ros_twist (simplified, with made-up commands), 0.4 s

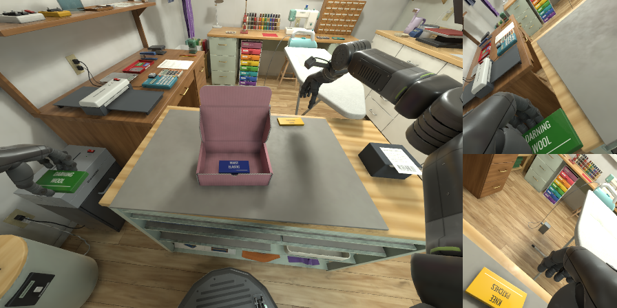R 712 -436 141, 0 0 -100, 99 -14 0, 77, tips 15 1 124, 21 93 126, 4 93 125, -13 93 122, -28 94 107. L 430 366 130, 0 0 -100, -98 19 0, 53, tips 15 -13 125, 21 -81 126, 4 -81 125, -12 -81 122, -28 -78 109. Base. Head -9 39. Camera 157 -15 467, 66 -12 -74, -16 -99 2

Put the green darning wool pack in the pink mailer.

right_twist: {linear: {x: 0.000, y: 0.001, z: 0.000}, angular: {x: 0.00, y: 0.00, z: 0.00}}
right_gripper: {position: 0.077}
right_thumb: {thumb_x: 0.000, thumb_y: 0.000, thumb_z: 0.000}
right_index: {index_x: 0.000, index_y: 0.000, index_z: 0.000}
right_middle: {middle_x: 0.000, middle_y: 0.000, middle_z: 0.000}
right_ring: {ring_x: 0.000, ring_y: 0.000, ring_z: 0.000}
right_little: {little_x: 0.000, little_y: 0.000, little_z: 0.000}
left_twist: {linear: {x: 0.000, y: 0.001, z: 0.000}, angular: {x: 0.00, y: 0.00, z: 0.00}}
left_gripper: {position: 0.038}
left_thumb: {thumb_x: 0.003, thumb_y: -0.001, thumb_z: -0.003}
left_index: {index_x: 0.000, index_y: 0.000, index_z: 0.000}
left_middle: {middle_x: 0.000, middle_y: 0.000, middle_z: 0.000}
left_ring: {ring_x: 0.000, ring_y: 0.000, ring_z: 0.000}
left_little: {little_x: 0.000, little_y: 0.000, little_z: 0.000}
cmd_vel: {linear: {x: 0.003, y: -0.022}, angular: {z: 0.143}}
head: {pan: 0.00, tilt: 0.00}
